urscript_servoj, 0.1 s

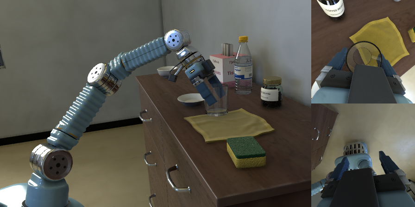R joints -19 11 7 63 -21 114 19, 425 -202 130, 0 0 -100, 0 -100 0, 94. L joints 76 27 88 64 -46 76 -3, 547 513 59, 58 -1 -82, 8 -100 6, 94. Torso joints 234. Camera 926 -362 354, -55 78 -30, 83 55 -9
servoj([-0.3358, 0.1993, 0.1199, 1.0951, -0.3690, 1.9822, 0.3290]) # right
rq_move(0) # right
servoj([1.3232, 0.4762, 1.5311, 1.1124, -0.7969, 1.3191, -0.0445]) # left
rq_move(1) # left
set_torso([0.234])

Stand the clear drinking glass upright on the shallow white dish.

servoj([1.3215, 0.4881, 1.5256, 1.1311, -0.7976, 1.2873, -0.0333]) # left
